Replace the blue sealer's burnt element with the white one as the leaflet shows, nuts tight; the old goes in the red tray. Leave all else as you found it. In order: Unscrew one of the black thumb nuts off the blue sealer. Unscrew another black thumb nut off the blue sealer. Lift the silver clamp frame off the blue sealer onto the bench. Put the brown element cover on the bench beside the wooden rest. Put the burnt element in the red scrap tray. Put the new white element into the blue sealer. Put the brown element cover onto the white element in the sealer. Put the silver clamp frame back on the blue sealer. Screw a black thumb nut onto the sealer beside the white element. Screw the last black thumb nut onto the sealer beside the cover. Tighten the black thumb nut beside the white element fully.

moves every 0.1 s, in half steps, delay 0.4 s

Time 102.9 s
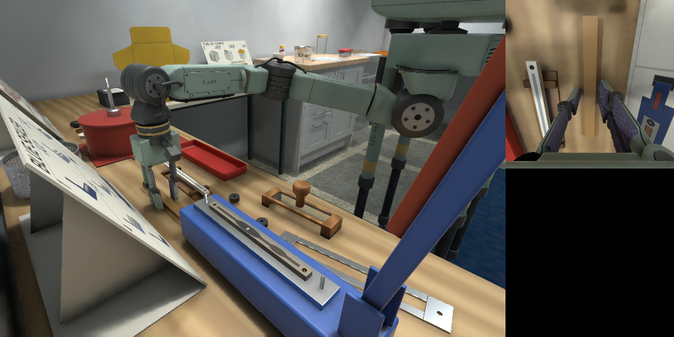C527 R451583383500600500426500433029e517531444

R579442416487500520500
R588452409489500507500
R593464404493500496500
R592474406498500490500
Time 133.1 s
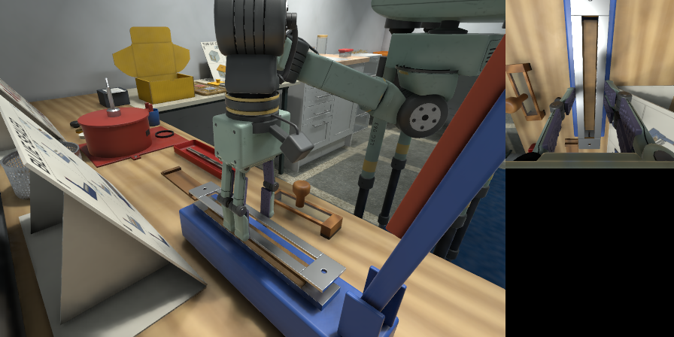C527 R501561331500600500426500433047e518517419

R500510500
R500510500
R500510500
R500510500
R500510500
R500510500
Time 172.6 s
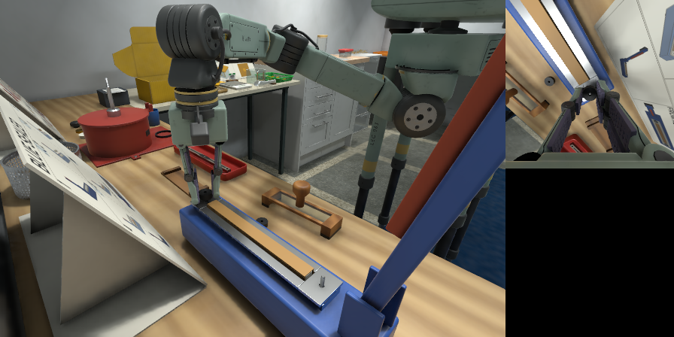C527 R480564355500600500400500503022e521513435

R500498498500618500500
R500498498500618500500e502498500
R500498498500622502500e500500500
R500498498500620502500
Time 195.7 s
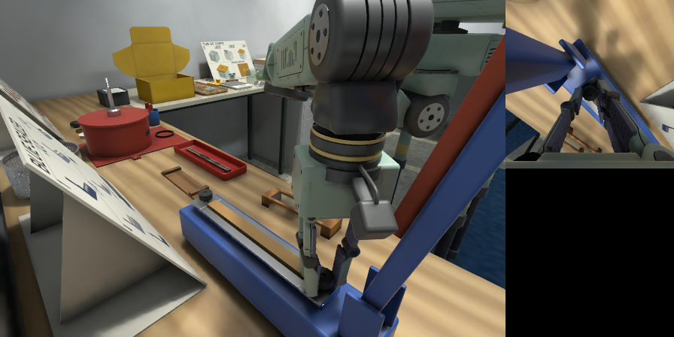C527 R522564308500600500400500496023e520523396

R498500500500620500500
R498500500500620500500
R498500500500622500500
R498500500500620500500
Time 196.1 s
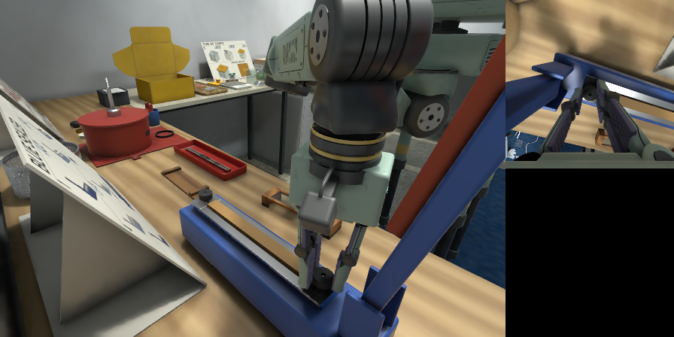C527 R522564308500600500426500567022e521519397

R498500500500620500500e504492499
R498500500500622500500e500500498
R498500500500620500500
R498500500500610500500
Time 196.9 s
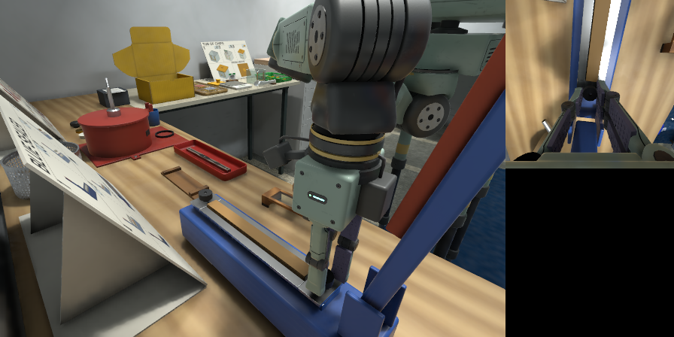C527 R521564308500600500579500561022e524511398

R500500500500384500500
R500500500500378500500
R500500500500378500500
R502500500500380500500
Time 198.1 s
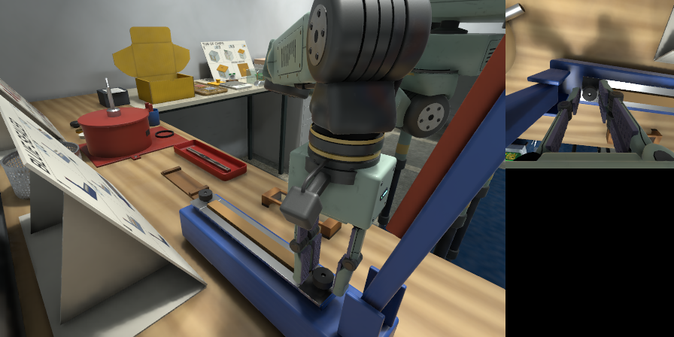C527 R521564308500600500411500545030e520523396

R500500500
hold
R500500500500502500488
hold
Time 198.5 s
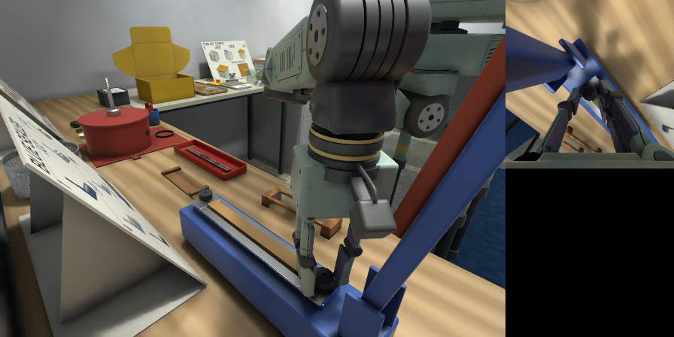C527 R522564308500600500400500493030e519525396

R500500500500512500500
R500500500500552500500
R500500500500594500500
R500500500500614502500
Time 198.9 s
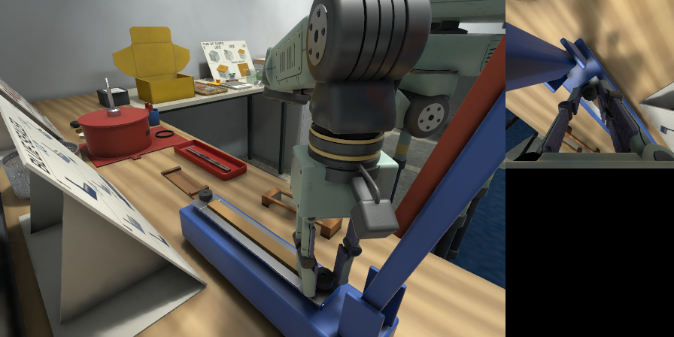C527 R522564308500600500400500493023e519525396

R500500498500620500500
R500500498500620500500e504486501
R500500498500622500500
R500500498500620500500
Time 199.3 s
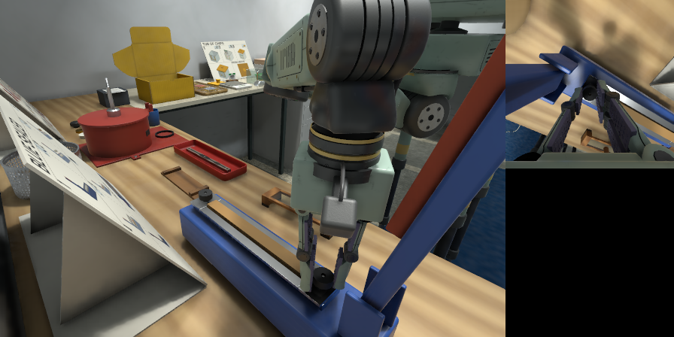C527 R522564308500600500413500549022e520522397

R500500498500620500500
R498500499500618500500
R498500500500622500500
R498500500500622500500
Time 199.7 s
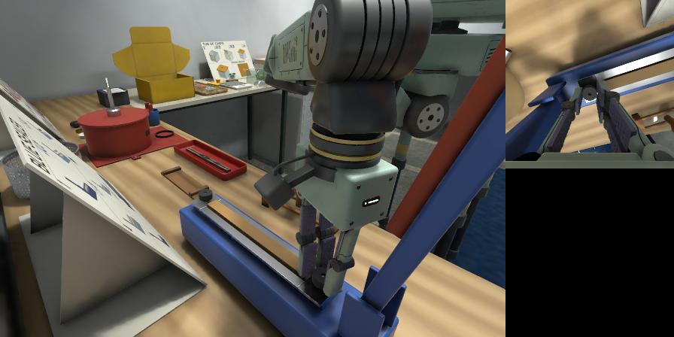C527 R522564308500600500484500599022e521518397

R498500500500610500500
R498500500500572500500
R498500500500518502510
R498500500500456502508
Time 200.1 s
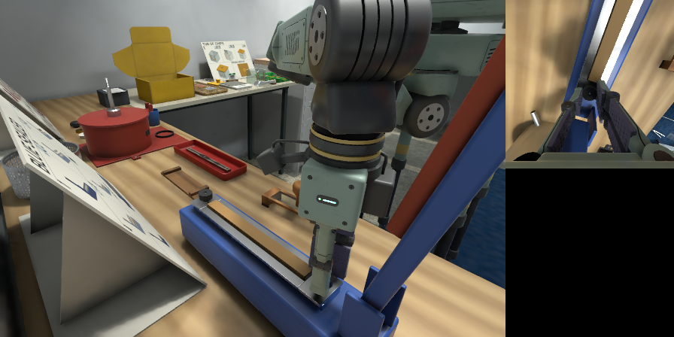C527 R522564308500600500566500576022e523513398

R500500500500406500500
R502500500502384500500
R502500500502380500500e490530492
R500500498500380500500
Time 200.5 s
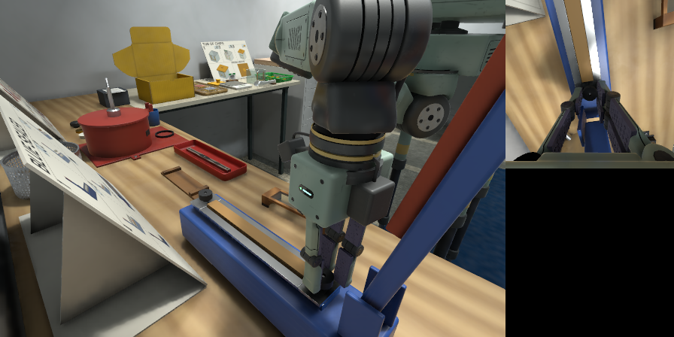C527 R521564308499600500578501563028e524511398

R500502500500378500500
R500500500500378500500
R502500500500378500500
R500500500500380500500
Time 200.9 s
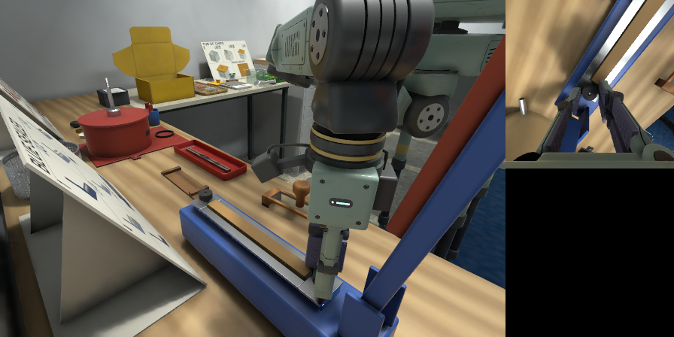C527 R521564308500600500502500600030e522517397

R500500500500382500500
R500500500500380500500
R502500500500386500488
R500500502500430500500
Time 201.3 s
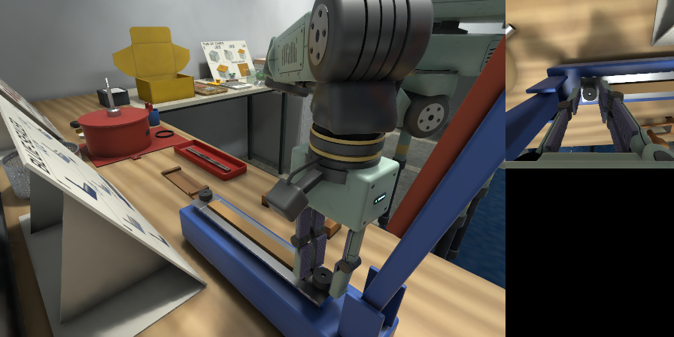C527 R522564308500600500423500564030e520521397

R500500502500482500500
R500500500500548500500
R500500500500596500500e502492500
R500500500500616500500
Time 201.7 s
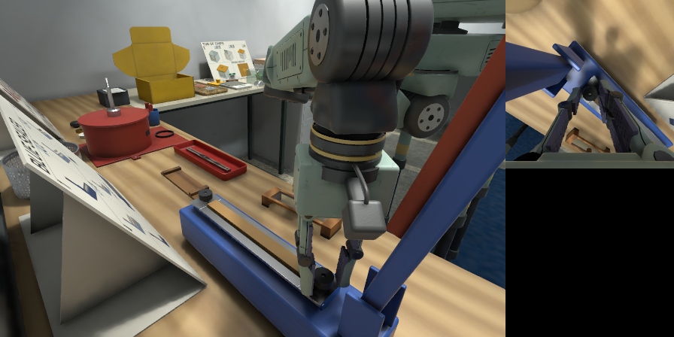C527 R522564308500600500400500496025e520524396

R498500500500618500496
R498500500500620500500
R498500500500620500500
R498500500500620500500
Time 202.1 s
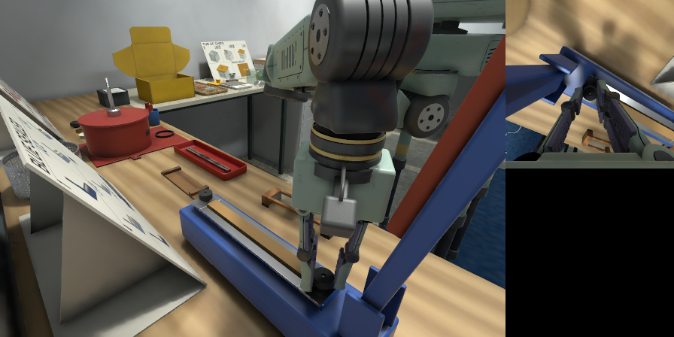C527 R522564308500600500413500549022e520523396

R498500500500620500500
R498500500500622500500
R498500500500620500500
R498500500500622500500
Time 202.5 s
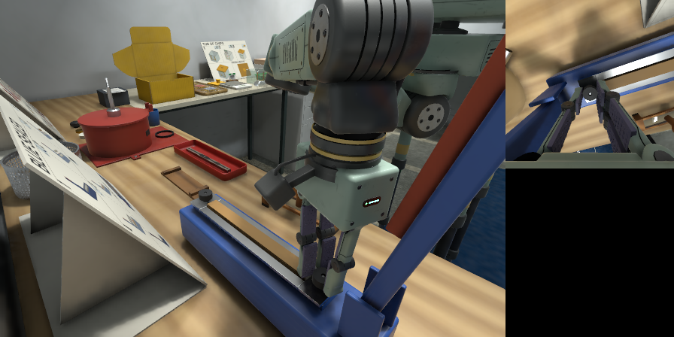C527 R522564308500600500482500598022e521518397

R498500500500612500500e508482500
R500500500500574500500
R500500500500522500510
R500500500500456500508
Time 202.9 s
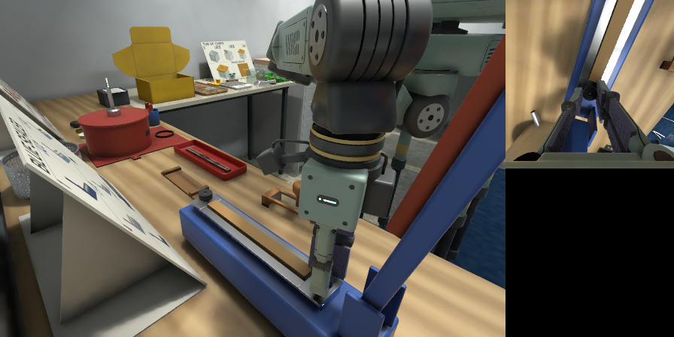C527 R521564308500600500565500576022e523513398

R500500500500406500500
R500500500500382500500
R500502500500380500500
R502500500500378500500
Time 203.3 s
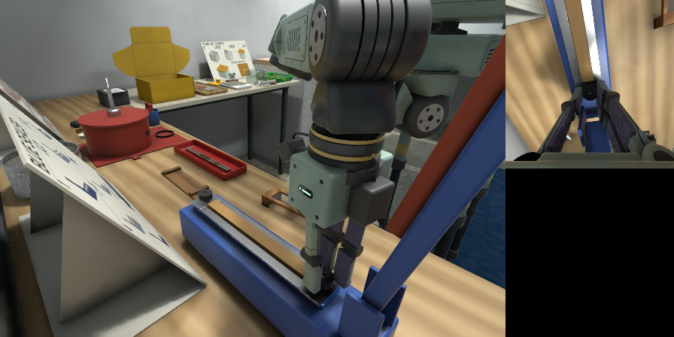C527 R521564308500600500578500562026e524512398

R502500500500378500500
R500500500500378502500
R500500500500378502500
R500500500500376500500
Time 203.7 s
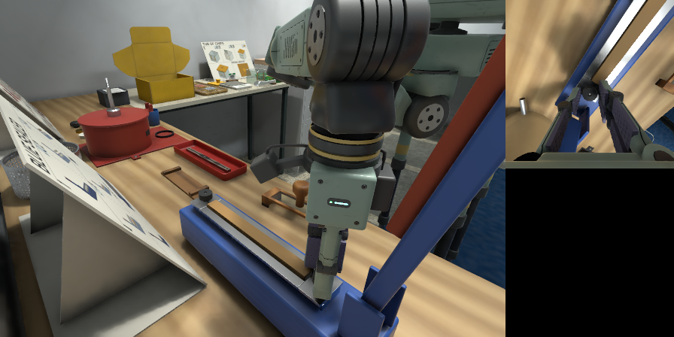C527 R521564308500600500503500600030e522517398

R502500500500380500500
R500500500500380500500
R500500500500386500500
R500502502502428500500e500502498
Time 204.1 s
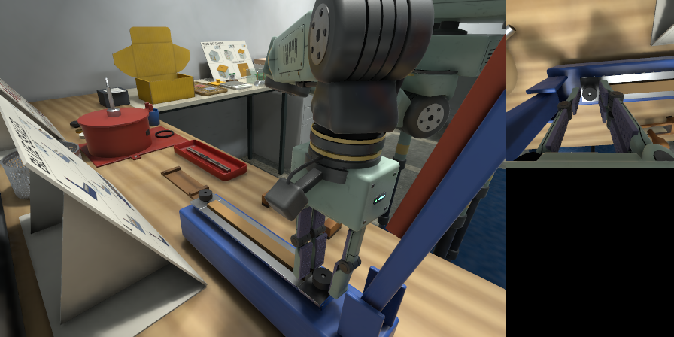C527 R522564308500600500423500564030e520522397

hold
R500500500500496500500
hold
hold
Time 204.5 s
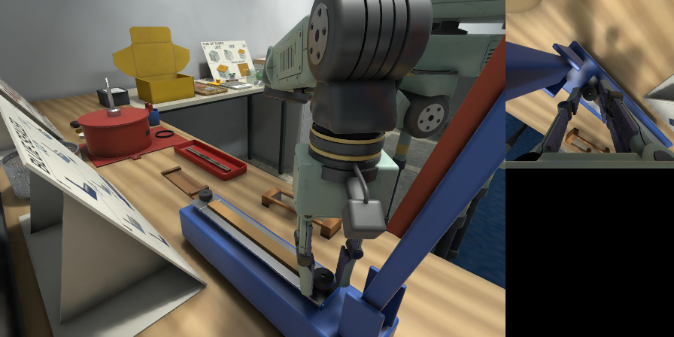C527 R522564308500600500400500495030e520524396

R500500500500502500488
R500500500500512500500
R500500500500552500500
R500498500500594500500
R498498500500616502500
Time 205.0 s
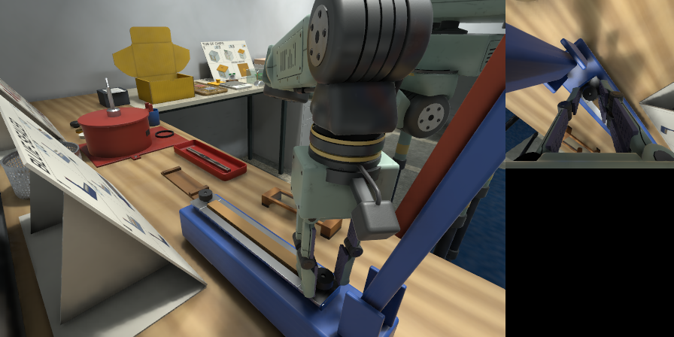C527 R522564308500600500400500493030e520524396

R498498500500620502500
R498498500500620500500
R498498500500618500500
R498498500500620500500
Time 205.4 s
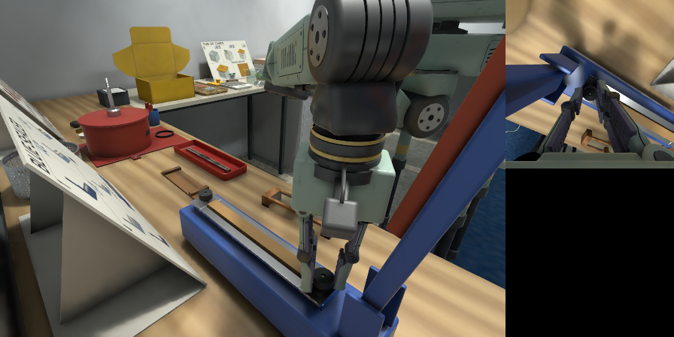C527 R522564308500600500413500549022e521521397

R498498500500618502500
R498498500500622502500
R498498500500620500500e502492501
R498498500500618500500e498504500
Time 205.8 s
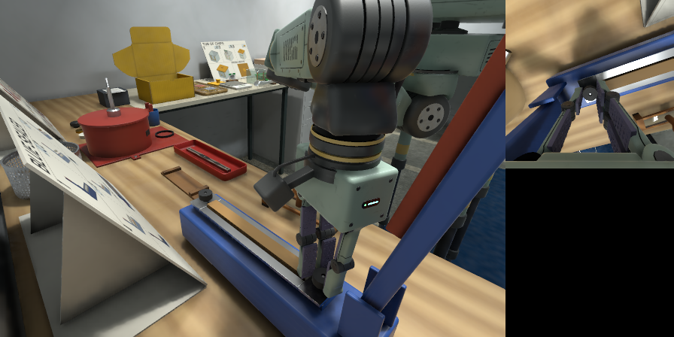C527 R522564308500600500482500598022e522516398

R498498500500612500500
R500498500500574500500
R500498500500522500510
R500498500500456500508
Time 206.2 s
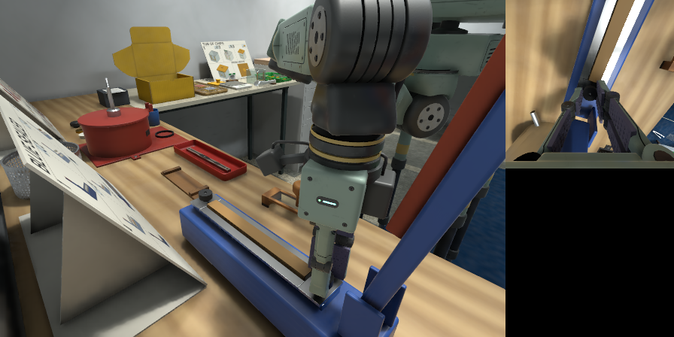C527 R521564308500600500565500576022e523514398

R500498500500406500500
R500498500500384500500
R500498500500380500500
R500498500500380500500
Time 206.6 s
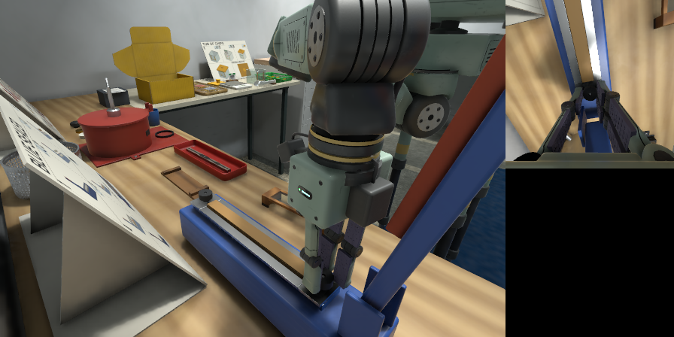C527 R521564308500600500578500563022e523513398

R502500500500380500500
R502502500500380500500
R500500502500378500500e493528496
R500500500500378500500
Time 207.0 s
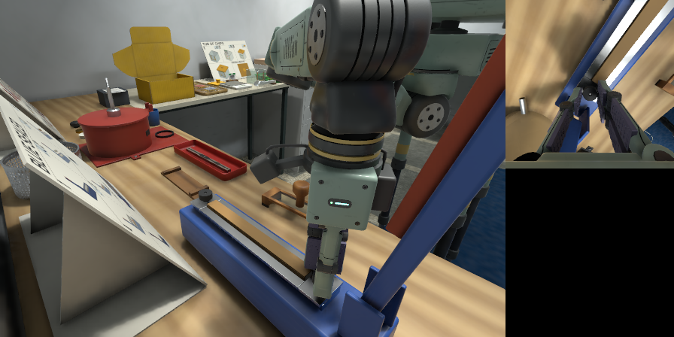C527 R521564308500600500501500600030e521518397

R500502500500380500500
R500500500500380500500
R500500502500386500488e501492504
R500500500500432500500
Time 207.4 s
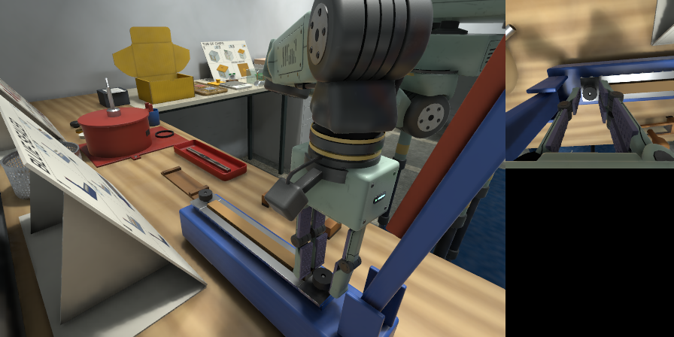C527 R521564308500600500423500564030e520523396

R500500500500486502500
R500500500500548500500
R500500500500594500500
R500500500500616500500
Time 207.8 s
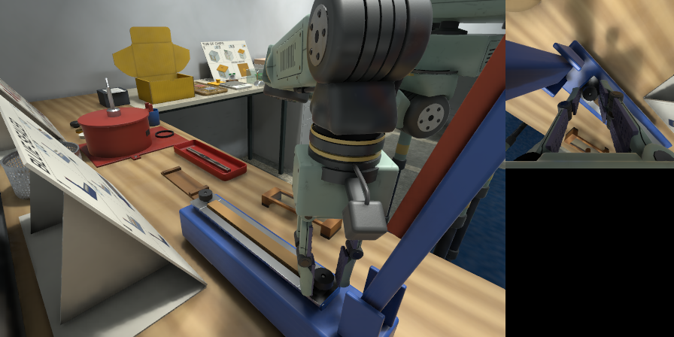C527 R522564308500600500400500496027e520523396

R500500500500620500500
R500500500500620500500
R500500500500620500500
R500500500500622500500
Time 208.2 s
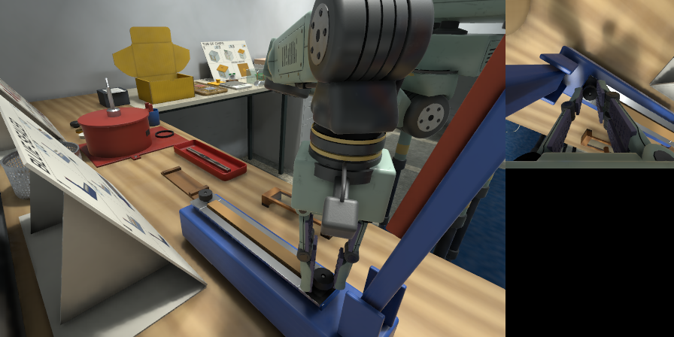C527 R522564308500600500413500549022e521520397

R500500500500618500500
R500500500500618500500e502496500
R500500500500620500500
R500500500500618500500
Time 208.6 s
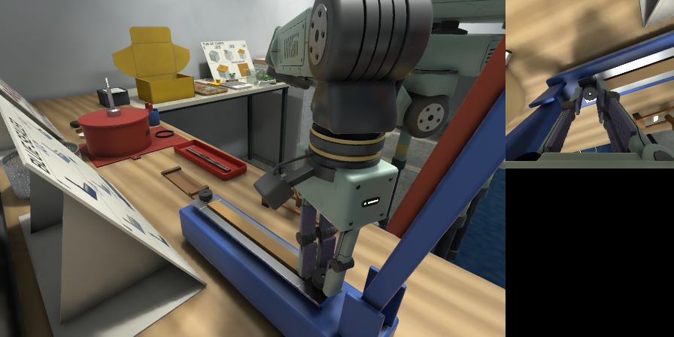C527 R522564308500600500484500599022e522515398

R500500500500610500500e507482502
R500500500500570500500
R500500500500520500510
R500500500500456500508
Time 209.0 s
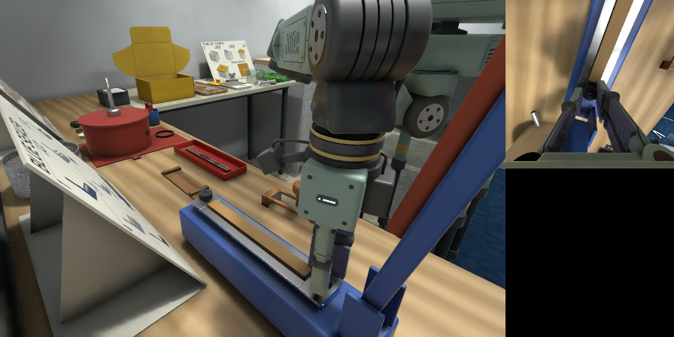C527 R521564308500600500566500575022e524512398

R500500500500406500500
R500500500500386500500
R500502500500382500500
R500500500500380500500
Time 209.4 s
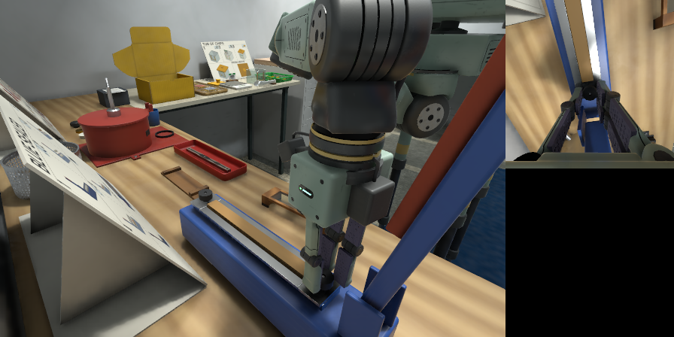C527 R522564308500600500577500563029e524512398

R500500500500376500500
R500500500500378500500
R502500500500378500500
R502500500500378502500
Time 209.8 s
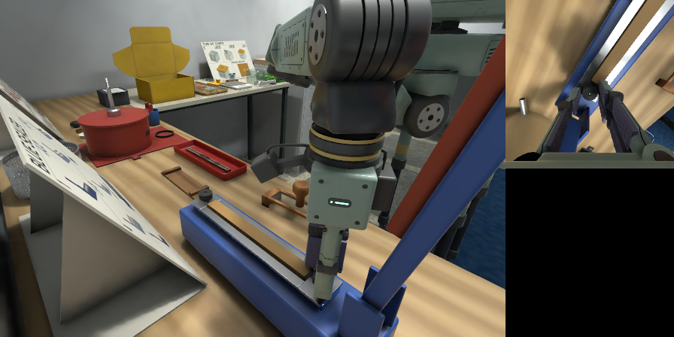C527 R521564308500600500503500600030e522517398

R500500500500378500500
R500500500500380500500
R500500500500390500500
R500500500500430500500
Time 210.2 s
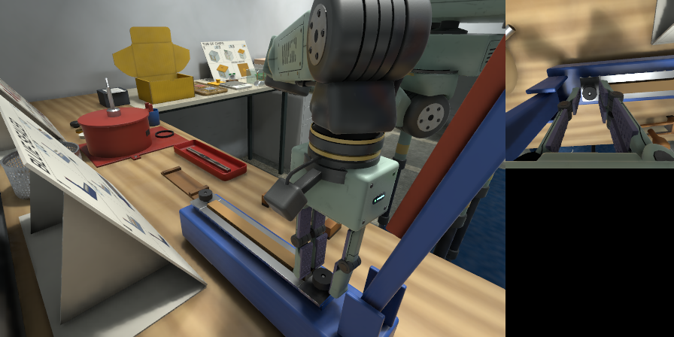C527 R522564308500600500423500564030e520521397

hold
R500500500500496500500
hold
R500500500500500500488
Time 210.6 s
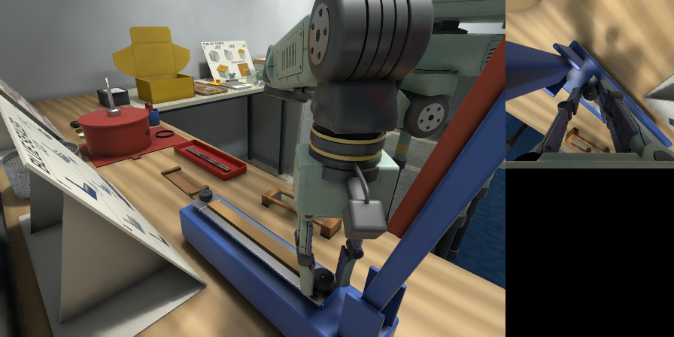C527 R522564308500600500400500495030e520524396

R500500500500502500500
R500500500500512500500
R500500500500552500500
R498500500500594500500e502492500
R498500500500614500500
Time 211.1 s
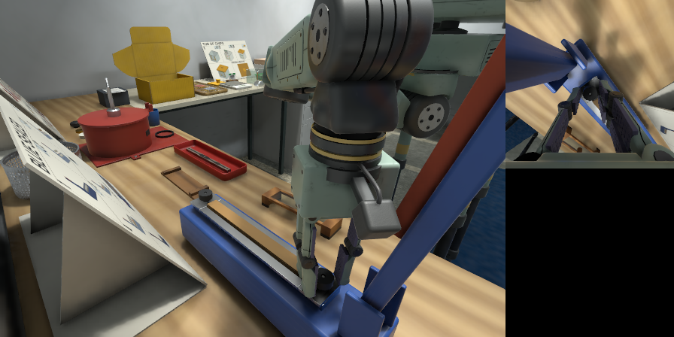C527 R522564308500600500400500493025e520524396

R498500500500620500500
R500500500500620500500
R500500500500620500500
R500500500500620500500
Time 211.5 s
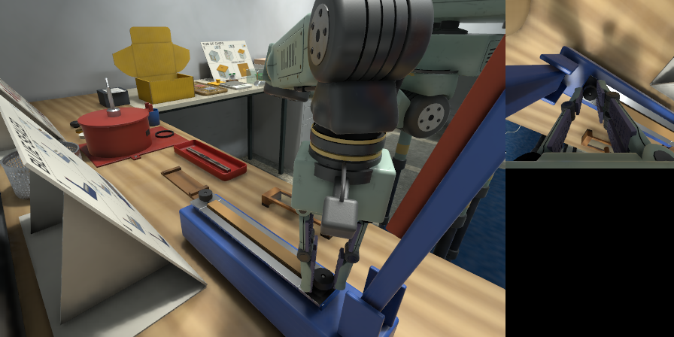C527 R522564308500600500413500549022e520522396

R498500500500618500500
R500500500500618500500
R500500500502620500500
R500500502502620500500e509480502
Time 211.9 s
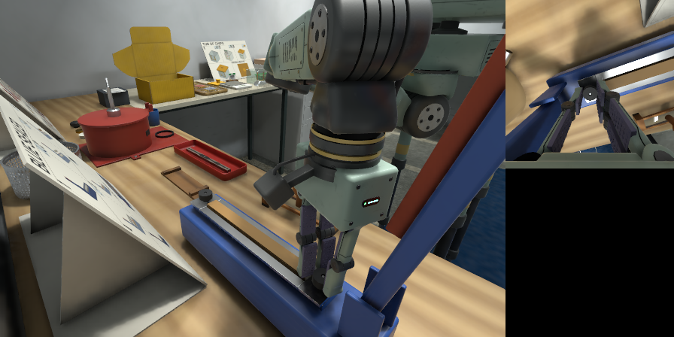C527 R521564308500600500484500599022e521518397

R500500502500610500500
R500500502500572500500
R500500500500520500510
R500500500500456500508
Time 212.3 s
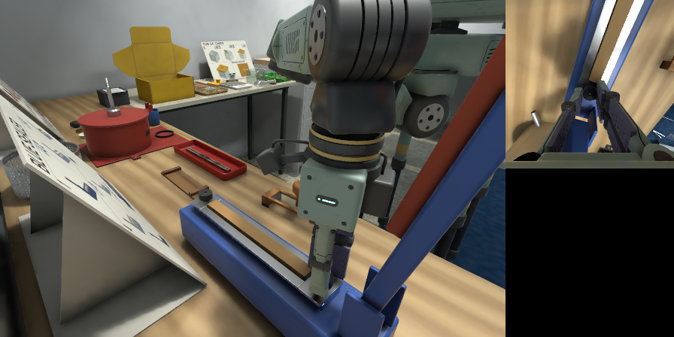C527 R521564308500600500565500576022e523513398

R500500500500406500500
R500500500500382500500
R500500500500380500500
R502500500500378502500
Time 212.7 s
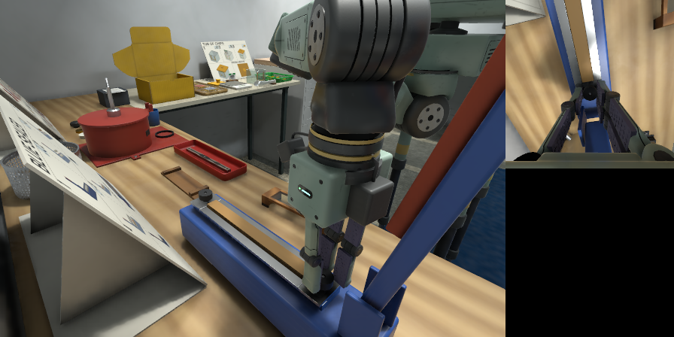C527 R521564308500600500578500562028e524512398

R502502500500380502500
R502500500500380500500
R500500500500378500500
R500500500500378500500
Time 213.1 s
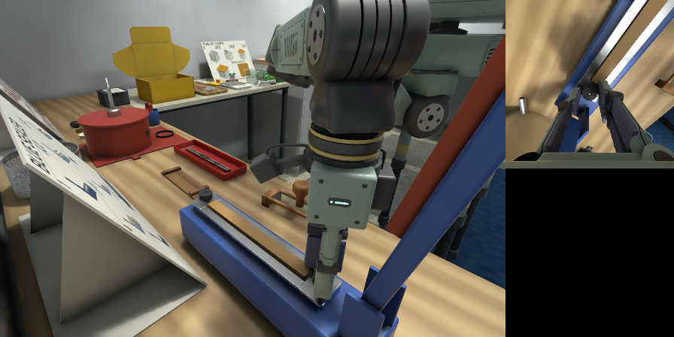C527 R521564308500600500501500600030e522517398

R500500500500380500500
R500500500502382500500
R500500500500386500500
R500500500500430500500
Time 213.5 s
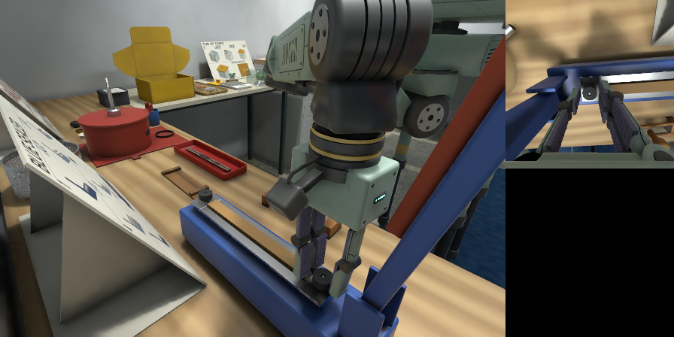C527 R522564308500600500423500563030e520521397

R499500502500474502500
hold
hold
R500500500500504498482
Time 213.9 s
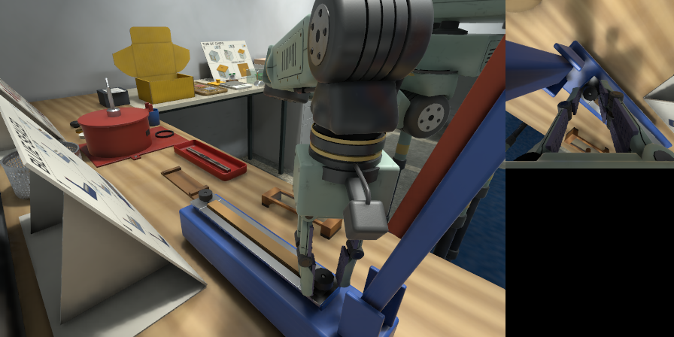C527 R522564308500600500400500495030e520524396

R500500500500512498500
R500500500500546500500e500500498
R500500500500584500500
R500500498500602500500
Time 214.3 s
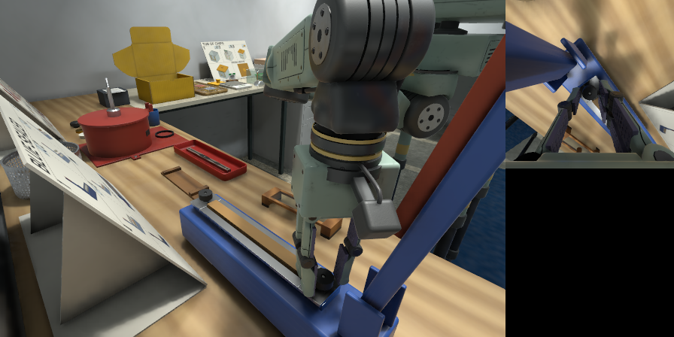C527 R522564308500600500400500494030e520524396

R500500498500608500500
R500500498500606500500
R500500498500604500500
R498500499500608500500
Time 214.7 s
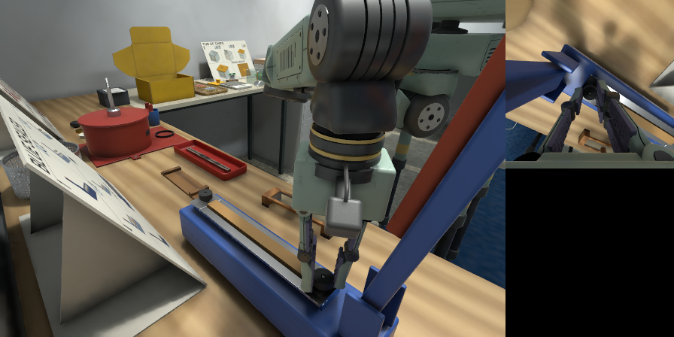C527 R522564308500600500410500544022e520523396

R498500500500606500500
R498500500500606500500
R498500500500606500500
R498500500500606500500e506484500
